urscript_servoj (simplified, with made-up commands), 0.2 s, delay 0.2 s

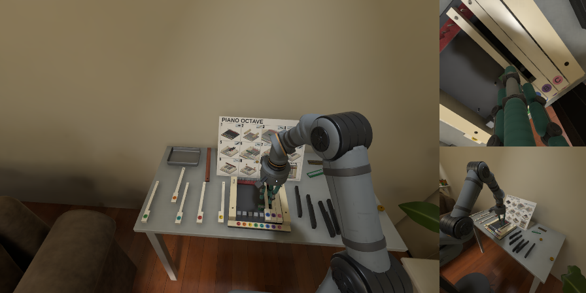R joints 44 -64 38 105 -11 43 8, 525 16 82, 0 1 -100, -1 -100 -1, 28. Torso joints 738. Base. Camera 23 174 800, 74 6 -67, 8 -100 0
servoj([0.7705, -1.1087, 0.6609, 1.8280, -0.1838, 0.7524, 0.1419])
rq_move(199)
set_torso([0.738])
set_base([0.000, 0.000, 0.0000])

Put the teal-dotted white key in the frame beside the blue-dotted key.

servoj([0.6144, -1.1391, 0.6621, 1.7768, -0.2039, 0.8139, 0.3129])
rq_move(190)
set_base([0.000, 0.000, 0.0001])
